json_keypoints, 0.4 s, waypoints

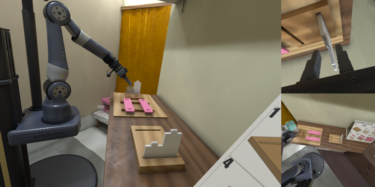R 502 36 97, 67 -20 -72, 28 96 0, 30. Base. Camera 119 -808 301, 47 83 -28, 88 -46 13
{"arm": {"points": [421.3, 59.9, 182.8, 494.5, 12.4, 96.7, 508.5, 60.1, 96.6]}, "base": [0.0, 0.0, 0.000]}

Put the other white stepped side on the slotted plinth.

{"arm": {"points": [460.7, 49.4, 142.4, 535.3, 7.0, 56.3, 546.3, 44.3, 56.2]}}
